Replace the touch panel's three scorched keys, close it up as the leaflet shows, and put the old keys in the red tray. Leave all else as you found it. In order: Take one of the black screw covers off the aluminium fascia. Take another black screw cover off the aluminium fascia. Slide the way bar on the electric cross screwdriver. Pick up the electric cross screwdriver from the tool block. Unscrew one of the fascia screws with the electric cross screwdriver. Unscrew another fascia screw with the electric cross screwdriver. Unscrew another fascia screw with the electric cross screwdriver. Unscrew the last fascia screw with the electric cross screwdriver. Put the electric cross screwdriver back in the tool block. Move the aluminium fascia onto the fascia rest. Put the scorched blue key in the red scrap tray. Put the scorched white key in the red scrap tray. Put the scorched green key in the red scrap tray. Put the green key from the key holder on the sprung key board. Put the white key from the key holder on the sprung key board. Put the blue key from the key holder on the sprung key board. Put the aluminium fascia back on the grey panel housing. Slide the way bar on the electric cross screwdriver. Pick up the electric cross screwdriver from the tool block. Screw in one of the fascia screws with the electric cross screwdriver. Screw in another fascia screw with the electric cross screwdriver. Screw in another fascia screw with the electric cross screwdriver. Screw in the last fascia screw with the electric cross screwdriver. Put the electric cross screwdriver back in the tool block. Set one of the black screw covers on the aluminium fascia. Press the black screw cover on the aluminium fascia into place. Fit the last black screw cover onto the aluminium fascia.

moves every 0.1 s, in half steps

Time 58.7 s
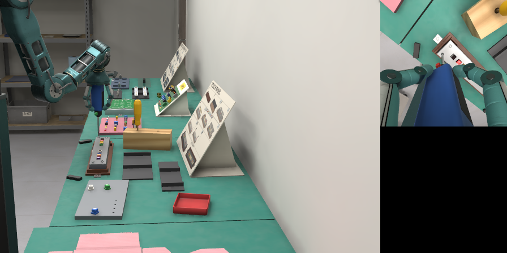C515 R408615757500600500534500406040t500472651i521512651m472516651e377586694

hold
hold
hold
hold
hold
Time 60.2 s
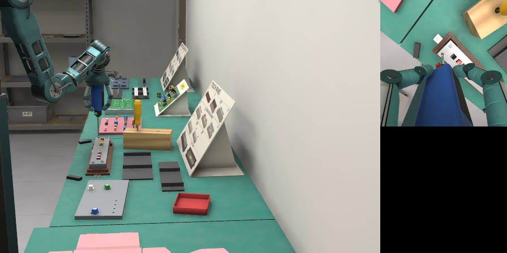C515 R408615757500600500534500406040t500472651i521512651m472516651e377586694

hold
hold
hold
hold
R500518500
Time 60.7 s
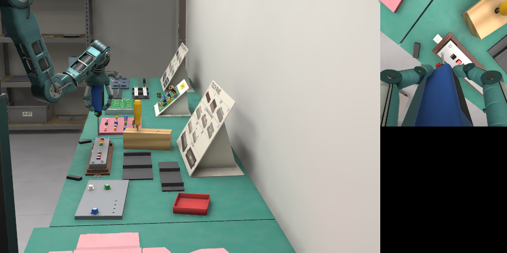C515 R408615757500600500534500406040t500472651i521512651m472516651e377586694

R499506498
R502492499
R511484501
R522480503
R535490503
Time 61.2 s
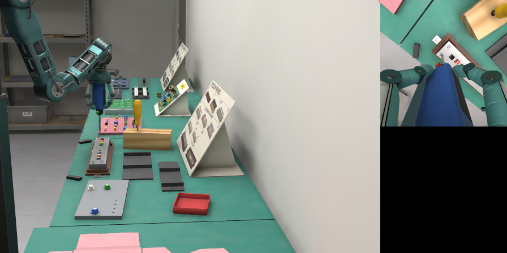C515 R410613757500600500534500406040t500472651i521512651m472516651e378585695

R539502505
R529510505
R514512502
R503514500
R499512498
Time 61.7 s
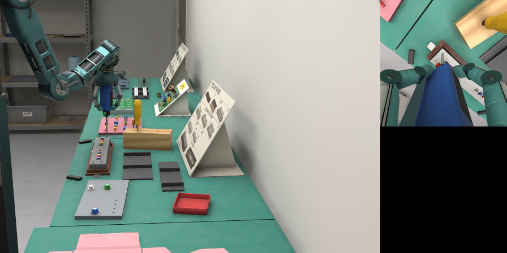C515 R416616758500600500534500406040t500472651i521512651m472516651e381584696

R499512498
R499514498
R500514500
hold
hold
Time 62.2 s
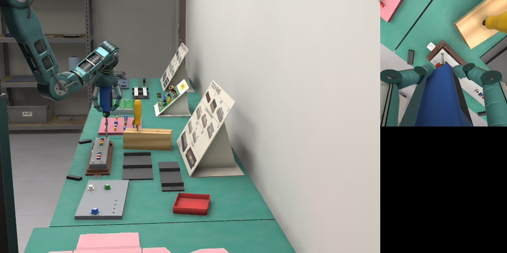C515 R416616758500600500534500406040t500472651i521512651m472516651e381584696

hold
hold
hold
hold
hold
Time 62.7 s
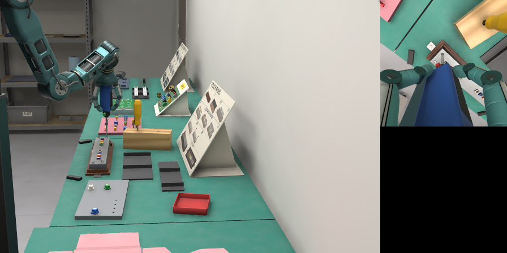C515 R416616758500600500534500406040t500472651i521512651m472516651e382584696

hold
hold
hold
hold
hold
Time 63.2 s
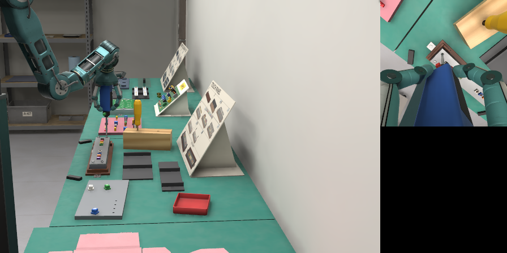C515 R416616758500600500534500406040t500472651i521512651m472516651e382584697

hold
hold
hold
hold
hold
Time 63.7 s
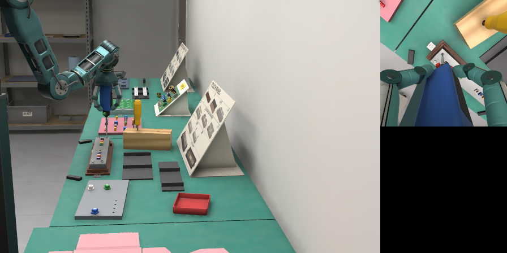C515 R416615758500600500534500406040t500472651i521512651m472516651e382584697

hold
hold
hold
R499520498
hold
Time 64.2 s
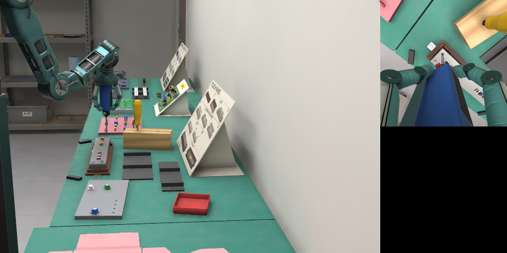C515 R416615758500600500534500406040t500473651i521512651m472516651e382584697

hold
hold
hold
hold
hold
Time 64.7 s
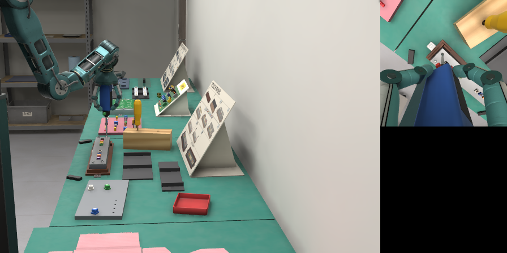C515 R416615758500600500534500406040t500472651i521512651m472516651e382584697

hold
hold
hold
hold
hold
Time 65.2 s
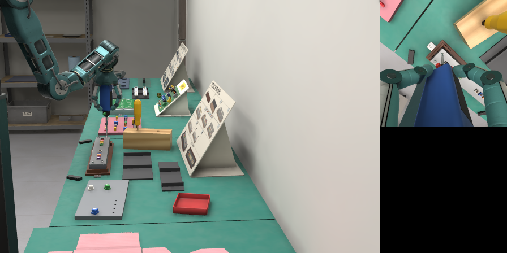C515 R416615758500600500534500406040t500472651i521512651m472516651e382584697

hold
hold
hold
hold
hold
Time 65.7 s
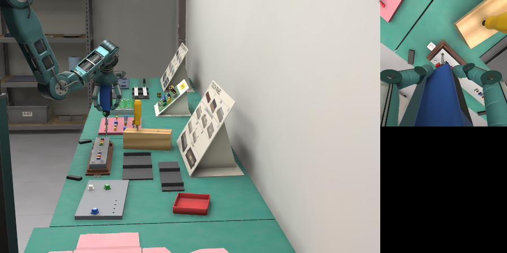C515 R416615758500600500534500406040t500472651i521512651m472516651e382584697

hold
hold
hold
hold
hold
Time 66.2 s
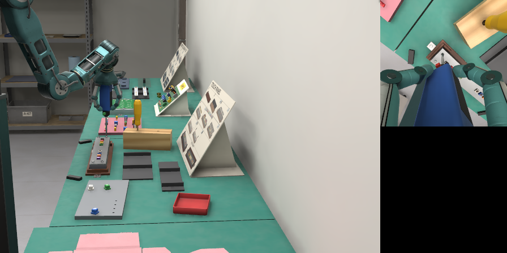C515 R416615758500600500534500406040t500472651i521512651m472516651e382584697

hold
hold
hold
hold
hold
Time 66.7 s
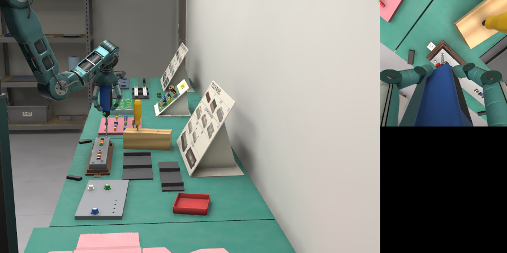C515 R416616758500600500534500406040t500472651i521512651m472516651e382584697

hold
hold
hold
hold
hold
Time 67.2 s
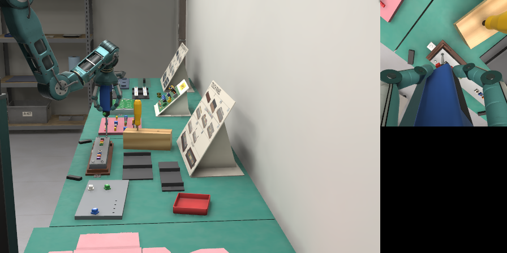C515 R416616758500600500534500406040t500472651i521512651m472516651e382584697

hold
hold
hold
hold
hold
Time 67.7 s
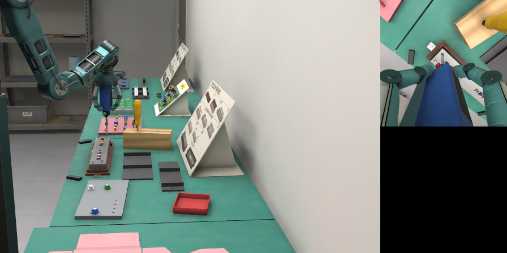C515 R416616758500600500534500406040t500472651i521512651m472516651e382584696

hold
hold
hold
hold
hold
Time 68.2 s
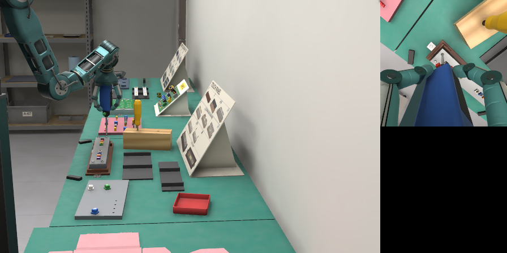C515 R416616758500600500534500406040t500472651i521512651m472516651e382584696

hold
hold
hold
hold
hold
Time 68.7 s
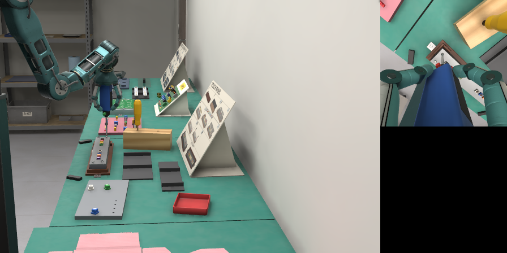C515 R416616758500600500534500406040t500472651i521512651m472516651e382584696

hold
hold
hold
hold
hold
